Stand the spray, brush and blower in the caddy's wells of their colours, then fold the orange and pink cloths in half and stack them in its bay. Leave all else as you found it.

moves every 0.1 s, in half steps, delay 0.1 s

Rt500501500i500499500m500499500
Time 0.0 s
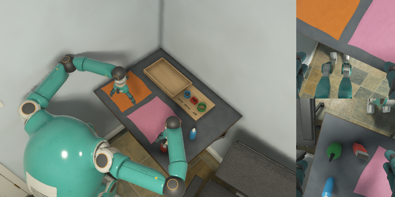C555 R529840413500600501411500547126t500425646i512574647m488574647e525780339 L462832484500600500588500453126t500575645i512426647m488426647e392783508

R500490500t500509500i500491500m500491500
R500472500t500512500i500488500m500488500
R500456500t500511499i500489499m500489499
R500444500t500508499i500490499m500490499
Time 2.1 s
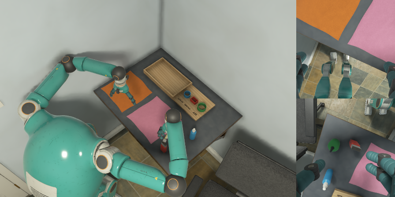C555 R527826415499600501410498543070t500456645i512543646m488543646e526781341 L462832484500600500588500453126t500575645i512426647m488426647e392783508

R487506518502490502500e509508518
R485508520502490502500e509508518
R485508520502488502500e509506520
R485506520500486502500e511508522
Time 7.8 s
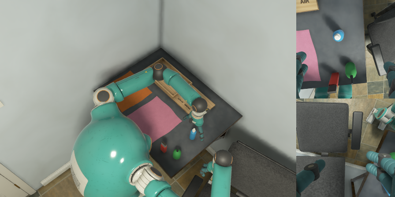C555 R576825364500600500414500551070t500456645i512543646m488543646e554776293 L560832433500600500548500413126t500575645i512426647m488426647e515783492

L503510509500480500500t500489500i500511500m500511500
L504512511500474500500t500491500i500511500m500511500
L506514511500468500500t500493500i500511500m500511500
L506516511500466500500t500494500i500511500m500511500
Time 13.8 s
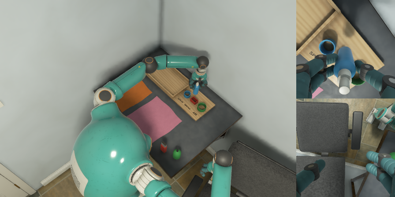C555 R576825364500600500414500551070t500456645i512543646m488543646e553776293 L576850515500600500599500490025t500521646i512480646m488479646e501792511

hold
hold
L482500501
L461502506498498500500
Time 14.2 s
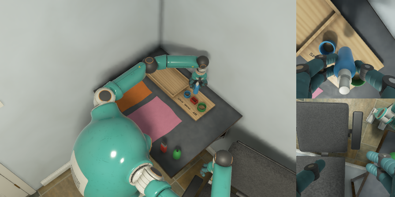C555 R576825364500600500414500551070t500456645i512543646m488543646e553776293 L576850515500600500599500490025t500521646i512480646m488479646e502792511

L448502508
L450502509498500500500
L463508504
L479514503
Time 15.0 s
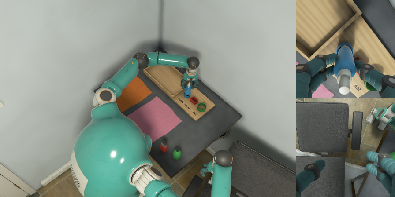C555 R576825364500600500414500551070t500456645i512543646m488543646e553776293 L564855517500600499600500490025t500521646i512480646m488479646e489793522

L500530498
L500528500
L500518500
hold
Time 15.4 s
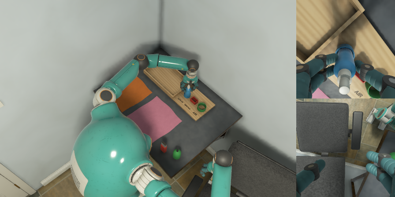C555 R576825364500600500414500551070t500456645i512543646m488543646e553776293 L564861517500600499600500490025t500521646i512480646m488479646e489796521

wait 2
Lt500493498i500505499m500505499
L500496500t500501500i500501500m500501500
Lt500502500i500499500m500499500
L500496500t500502500i500497500m500497500
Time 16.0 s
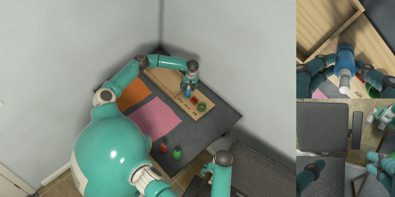C555 R576825364500600500414500551070t500456645i512543646m488543646e553776293 L564861517500600499600500490027t500523646i512479647m488479647e489797521

Lt500503500i500496500m500496500
Lt500507500i500492500m500492500
Lt500515500i500485500m500485500
Lt500519500i500480500m500481500
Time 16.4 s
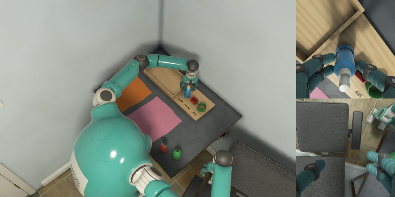C555 R576825364500600500414500551070t500456645i512543646m488543646e553776293 L564861517500600499600500490039t500529646i512473647m488472647e489797521

hold
Lt500508499
hold
L500496500t500496500i500505500m500504500
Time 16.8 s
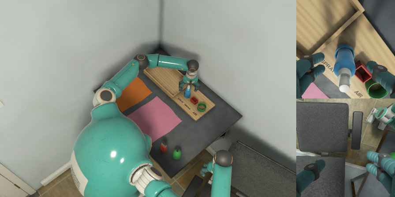C555 R576825364500600500414500551070t500456645i512543646m488543646e553776293 L564861517500600499600500490072t500545646i512456647m488456647e489797521

L500480500t500495500i500505500
L500460500t500495500
L500438498t500498500m500501500
L496424489t500494499i500505499m500505499
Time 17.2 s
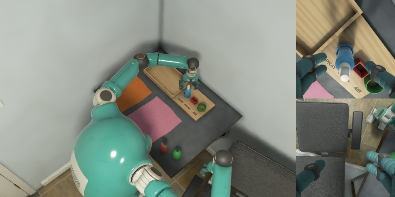C555 R576825364500600500414500551070t500456645i512543646m488543646e553776293 L564855517500600499600500490064t500541646i512460647m488460647e489795522

L482436461500496500500t500498500i500502500m500502500
L468458430500490502500t500492499i500506499m500506499
L459484409500484502500t500501500i500499500m500499500
L456498404500478500500m500499500
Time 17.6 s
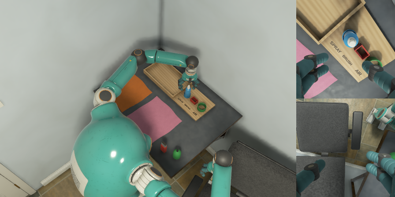C555 R576825364500600500414500551070t500456645i512543646m488543646e553776293 L559843507500600499600500495054t500535645i512464646m488464646e487788523

L456506402500476500500e491494505
L456506402498476502500
L456506402498476502500
L456508402500476502500
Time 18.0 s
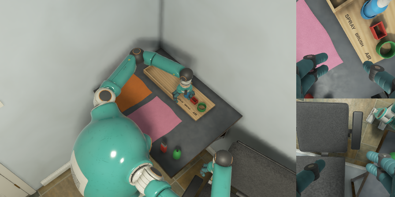C555 R576825364500600500414500551070t500456645i512543646m488543646e553776293 L550844486500600500599500512059t500538645i512462646m488462647e485787524

L456506402500476500500
L457506400498474500500
L456506402498474502500
L456504402500476502500
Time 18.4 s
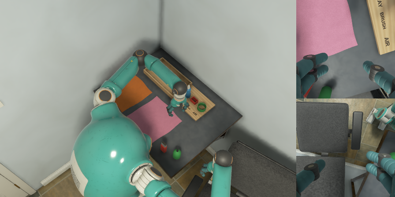C555 R576825364500600500414500551070t500456645i512543646m488543646e554776293 L540846465501600500595500530059t500538645i512462646m488462647e489788521

L456506402500476502500e546496463
L456506402500476500500
L456506402500474500500
L456504402498474500500
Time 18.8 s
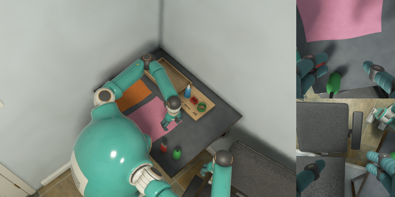C555 R576825364500600500414500551070t500456645i512543646m488543646e554776293 L531847444500600500589500546059t500538645i512462646m488462647e499788514

L461504411498478502500
L465506424500482502500
L474504443500486502500
L482502461500490500500
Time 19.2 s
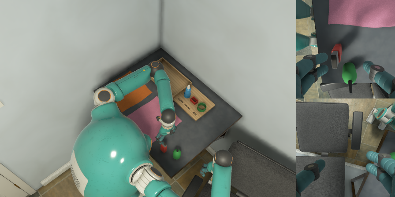C555 R576825364500600500414500551070t500456645i512543646m488543646e554776293 L523848426500600500581500559059t500538645i512462646m488462647e510788501

L491502480498494500500
hold
hold
hold
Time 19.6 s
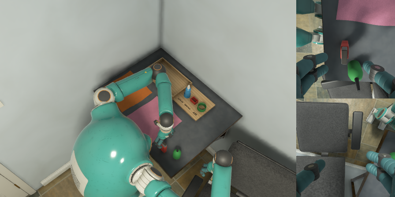C555 R576825364500600500414500551070t500456645i512543646m488543646e553776293 L521848422500600500578500562059t500538645i512462646m488462647e513789497

L498514500500498500500t500496500i500504500m500504500
L496530497502496500500t500495500i500505500m500505500
L496544497502496500500m500505500
L498548500500496500500t500495500i500505500m500505500
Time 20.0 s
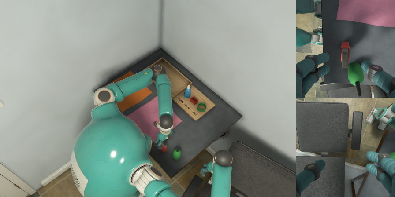C555 R576825364500600500414500551070t500456645i512543646m488543646e553776293 L520852422500600500577500564052t500535645i512465646m488466647e513791496

L498548500t500496500i500505500m500505500
L498544500t500495500i500505500m500505500
L500538500t500496500i500505500m500505500
L500530500t500496500i500505500m500505500
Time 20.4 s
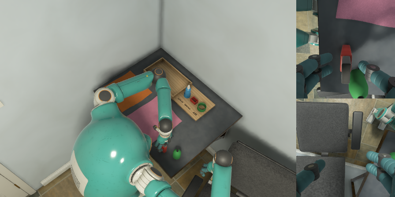C555 R576825364500600500414500551070t500456645i512543646m488543646e553776293 L520862422499600500576500565042t500530645i512471646m488471647e513797496

L500518500t500496500i500505500m500505500
Lt500496500i500505500m500505500
Lt500496500i500505500m500505500
Lt500496500i500505500m500505500
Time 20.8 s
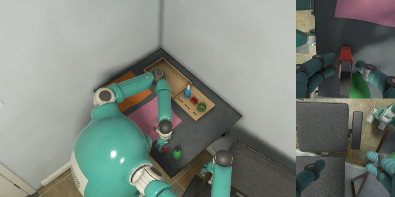C555 R576825364500600500414500551070t500456645i512543646m488543646e553776293 L520866422500600500576500565031t500525645i512476646m488477647e513800496

Lt500496500i500505500m500505500
Lt500496500i500505500m500505500
Lt500496500i500505500m500505500
Lt500496500i500505500m500505500
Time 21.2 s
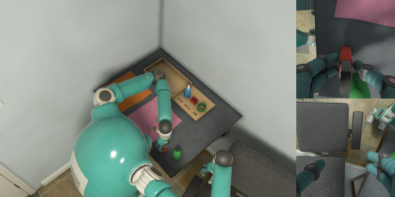C555 R576825364500600500414500551070t500456645i512543646m488543646e553776293 L520866422500600500576500565021t500520645i512482646m488483647e513800496

Lt500496500i500505500m500505500
Lt500499499i500501499m500502499
Lt500494498i500504498m500505498
L500498500t500489496i500508497m500508497
L500494500t500487495i500509497m500509496
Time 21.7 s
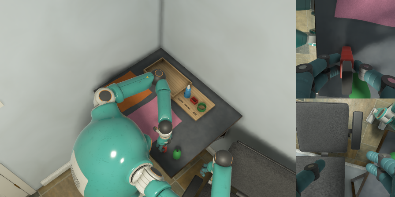C555 R576825364500600500414500551070t500456645i512543646m488543646e553776293 L520866422500600500576500565017t500519645i512485646m488485647e513800496

L500480500t500487495i500509497m500510496
L502462502
L506442511i500510497
L516430525e488448523
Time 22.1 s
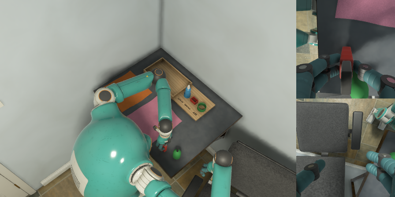C555 R576825364500600500414500551070t500456645i512543646m488543646e553776293 L520861422500600500576500565015t500518645i512485646m488486646e513797496

L535446552
L549470576
L555490591
L558498594500502500500
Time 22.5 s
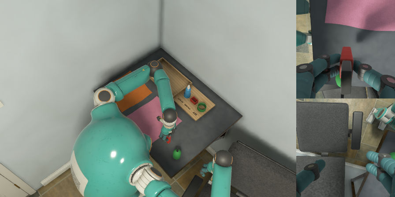C555 R576825364500600500414500551070t500456645i512543646m488543646e553776293 L527850432500600500576500565015t500518645i512485646m488486646e507789505

L558502594
L559502592
L559502592502502498500
L558502594
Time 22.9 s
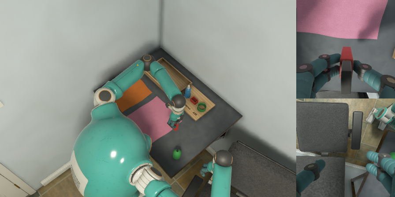C555 R576825364500600500414500551070t500456645i512543646m488543646e553776293 L539850452499600499577501564015t500518645i512485646m488486646e498790515

L558502594
L559500592
L559500592
L557500592e498494502
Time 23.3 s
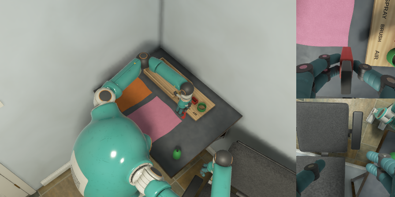C555 R576825364500600500414500551070t500456645i512543646m488543646e553776293 L552850472500600500577500563015t500518645i512485646m488486646e493790519

L552502583500502498500
L546500572
L534500554
L523500536
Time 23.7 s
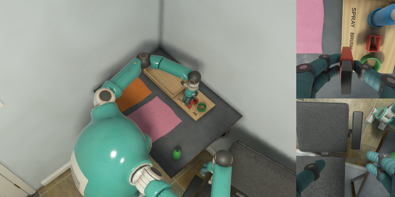C555 R576825364500600500414500551070t500456645i512543646m488543646e553776293 L563851490500600499578500563015t500518645i512485646m488486646e494790518

L512500516
L503500505
hold
hold
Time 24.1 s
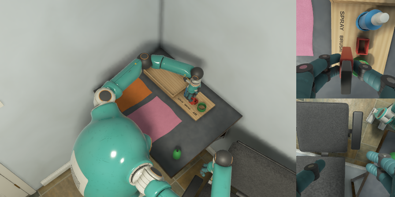C555 R576825364500600500414500551070t500456645i512543646m488543646e553776293 L566851495500600500578500563015t500518645i512485646m488486646e495790517

L512500516
L523502532500502502500
L528502539499502504500
L528504539
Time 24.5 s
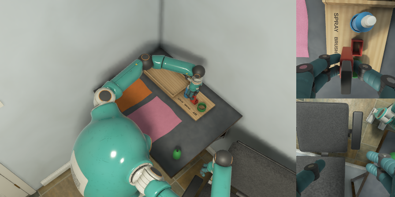C555 R576825364500600500414500551070t500456645i512543646m488543646e553776293 L570851500499600500578501562015t500518645i512485646m488486646e496790516

L520508529
L512516516500500500500
L505520507
L502522502
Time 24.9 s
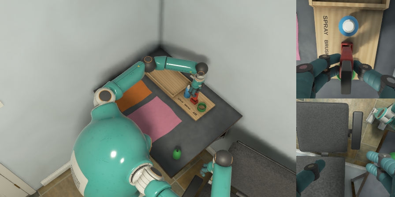C555 R576825364500600500414500551070t500456645i512543646m488543646e553776293 L573853505498600499578502562015t500518645i512485646m488486646e500792513

L500524500
L500526500
L500530500
L500528500
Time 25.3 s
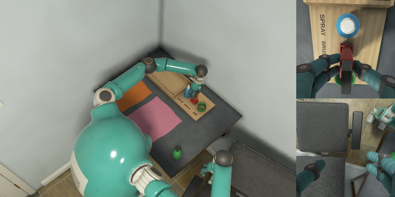C555 R576825364500600500414500551070t500456645i512543646m488543646e553776293 L573859505498600499578502562015t500518645i512485646m488486646e500794513

L500518500
hold
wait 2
L500498500t500494498i500505498m500505498
Lt500500501i500501500m500501500
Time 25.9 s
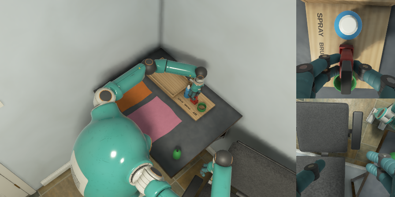C555 R576825364500600500414500551070t500456645i512543646m488543646e553776293 L573862505498600499578502562015t500518645i512485646m488486646e500796512

L500496500t500501500i500498500m500498500
L500496500t500502500i500497500m500497500
Lt500503499i500496500m500496500
Lt500508500i500491500m500491500
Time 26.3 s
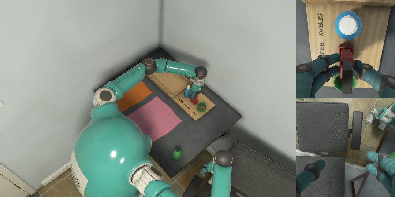C555 R576825364500600500414500551070t500456645i512543646m488543646e553776293 L573861505499600499578502562019t500520646i512483647m488484647e500796512

Lt500516500i500484500m500483500
Lt500516500i500482500m500482500
hold
hold
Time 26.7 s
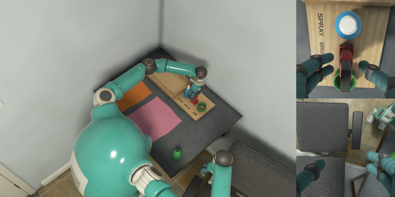C555 R576825364500600500414500551070t500456645i512543646m488543646e553776293 L573861505499600499578502562048t500534646i512469647m488469647e500796512

Lm500497500
L500496500t500504500i500496500m500496500
L500480500t500508500i500492500m500492500
L498460500
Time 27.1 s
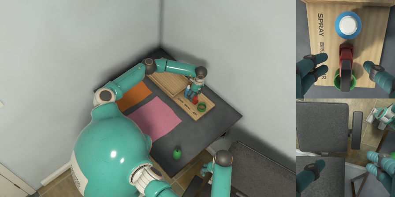C555 R576825364500600500414500551070t500456645i512543646m488543646e553776293 L573860505498600499578502562062t500540645i512461647m488461647e500796513

L495436493
L491424478
L482440447
L470470418m500499500
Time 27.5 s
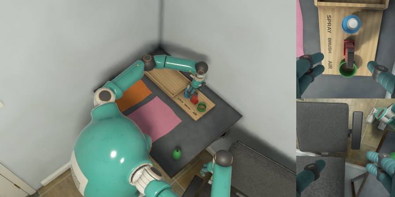C555 R576825364500600500414500551070t500456645i512543646m488543646e553776293 L572847502499600499578501562074t500546645i512455647m488455647e499790514

L465490401
L463498397
L462502395
L462502395
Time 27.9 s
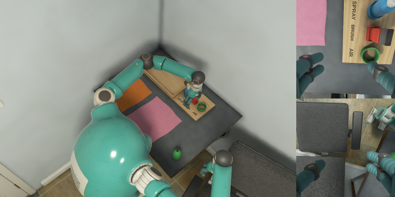C555 R576825364500600500414500551070t500456645i512543646m488543646e553776293 L564845481499600500578501562074t500546645i512455647m488455647e498787515

L463502397500498500500
L463502397
L463502397
L464502395498500500500
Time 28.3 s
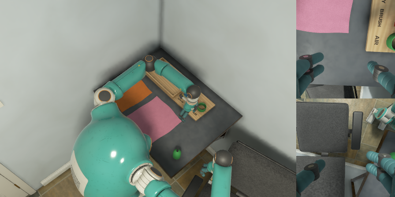C555 R576825364500600500414500551070t500456645i512543646m488543646e553776293 L556845458499600501578500563074t500546645i512455647m488455647e502787511

L464502395e533494458
L461500397
L461500397500500500500
L463504399
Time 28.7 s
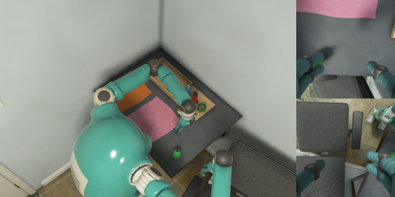C555 R576825364500600500414500551070t500456645i512543646m488543646e554776293 L548845436500600500578500563074t500546645i512455647m488455647e509786502

L468502408
L470502418500498500500
L477502438
L484500457
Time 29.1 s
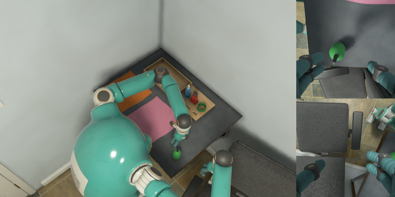C555 R576825364500600500414500551070t500456645i512543646m488543646e554776293 L541846417500600501577500563074t500546645i512455647m488455647e516786489

L493500479
hold
hold
hold
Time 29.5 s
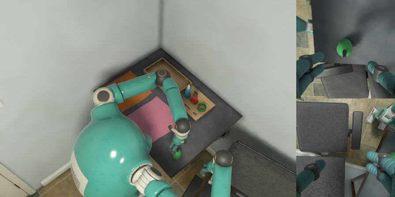C555 R576825364500600500414500551070t500456645i512543646m488543646e554776293 L540846413500600501577500564074t500546645i512455647m488455647e518786485

L500516502t500495500i500505500m500505500
L498532502498500500500
L498546502t500495500i500505500m500505500
L498550502t500495500i500505500m500505500
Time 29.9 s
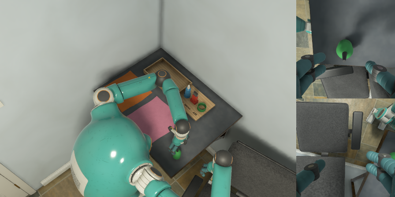C555 R576825364500600500414500551070t500456645i512543646m488543646e553776293 L539850413500600500577500564066t500542645i512459647m488459647e518789485

L498550500t500495500i500505500m500505500
L500548500t500495500i500505500m500505500
L500548500t500495500i500505500m500505500
L500546500t500495500i500505500m500505500
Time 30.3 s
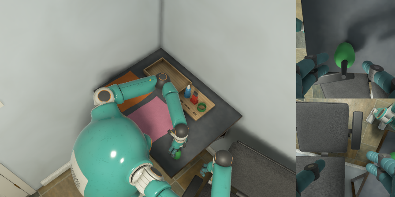C555 R576825364500600500414500551070t500456645i512543646m488543646e553776293 L539861413500600500577501564055t500537645i512464647m488464647e518795485

L500540500t500495500i500505500m500505500
L500530500t500495500i500505500m500505500
L500516500t500495500i500505500m500505500
L500506500t500495500i500505500m500505500
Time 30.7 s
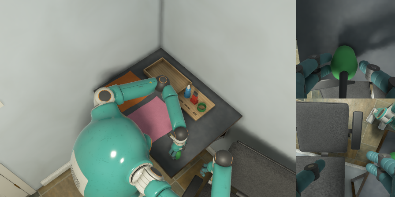C555 R576825364500600500414500551070t500456645i512543646m488543646e553776293 L539869413500600500577501564044t500531645i512470647m488470647e518800485

Lt500498500i500506500m500505500
Lt500497499i500502499m500502499
Lt500492498i500505498m500505498
L500500500t500487496i500508497m500509497
L500496500t500487497i500510498m500510498
L500478500t500487496m500510498
L502460502t500488497i500510498
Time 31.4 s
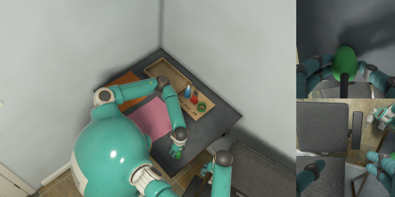C555 R576825364500600500414500551070t500456645i512543646m488543646e554776293 L539869413500600500577501564037t500527645i512473646m488473646e518800485

L506438513
L514428528
L529446559
L541474585
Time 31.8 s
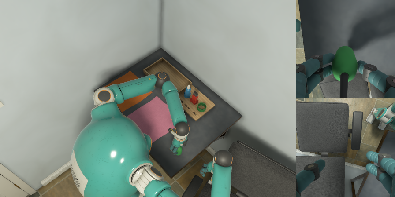C555 R576825364500600500414500551070t500456645i512543646m488543646e553776293 L541857416500600500577500564035t500526645i512474646m488474646e517793488

L548494598500500500500
L549498601
L549500601
L549502601
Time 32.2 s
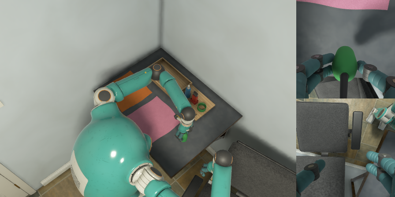C555 R576825364500600500414500551070t500456645i512543646m488543646e553776293 L550854436500600499577500563035t500526645i512474646m488474646e511791500

L549502601
L549502601
L550502599
L550502597
